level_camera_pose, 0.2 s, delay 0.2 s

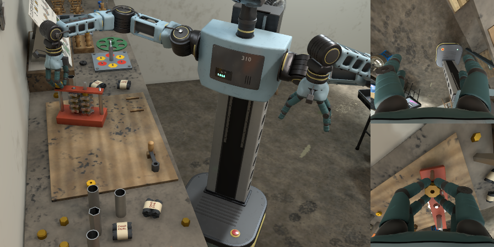R -453 871 1420, 0 100 0, 23 0 97, 5, tips 19 -10 131, 19 11 130, -19 11 130, -19 -11 130. L 397 687 995, 0 100 0, -92 0 40, 112, tips 19 66 131, 19 -66 131, -19 -66 131, -19 66 131. Base. Camera 1051, 4 59 81, 100 -6 0
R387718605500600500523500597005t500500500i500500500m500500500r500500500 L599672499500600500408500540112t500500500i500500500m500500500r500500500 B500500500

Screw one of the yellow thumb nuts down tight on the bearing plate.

R387718605500600500593500535000t500504499i500494498m500494498r500506498
